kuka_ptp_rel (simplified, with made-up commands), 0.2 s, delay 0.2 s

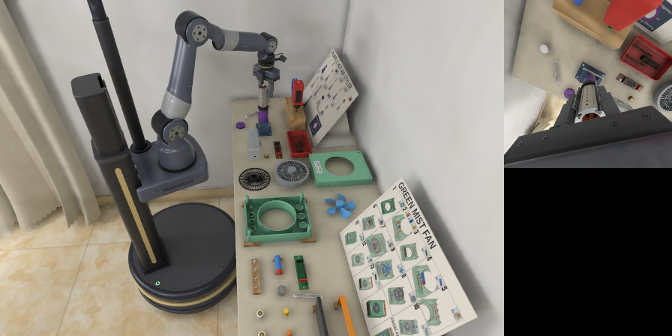R joints -10 30 79 1 72 -13, 515 85 954, -1 1 -100, 39 -92 -1, 42. Torso joints 425. Base. Camera -98 -1128 1764, 29 67 -68, 90 -43 -3

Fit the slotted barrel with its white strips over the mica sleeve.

PTP_REL {A1 0.01, A2 0.06, A3 -0.04, A4 0.00, A5 -0.02, A6 -0.02}
GRIP(36.5)
